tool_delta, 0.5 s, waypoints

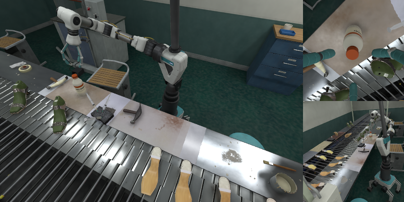R -522 580 889, -25 96 -8, -10 -11 -99, 77, tips 0 -45 200, 39 22 199, -39 22 199. Base. Camera 1631, 2 73 68, 100 -2 0

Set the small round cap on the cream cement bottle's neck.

R504499491498497500501t500500500i500500500m500500500 B500500500
